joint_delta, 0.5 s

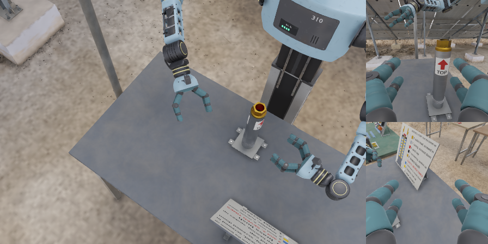R joints 32 73 -48 117 99 -28 57, 501 -164 402, 50 71 -50, 82 -58 0, 90, tips 19 -53 131, 19 53 131, -19 53 131, -19 -53 131. L joints 7 26 -7 73 115 -98 -11, 394 151 304, -13 -99 0, -99 13 0, 85, tips 18 50 131, 19 -51 131, -19 -51 131, -19 50 131. Torso joints 942. Base. Camera 975 172 1477, -35 -29 -89, -59 81 -3

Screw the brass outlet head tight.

done
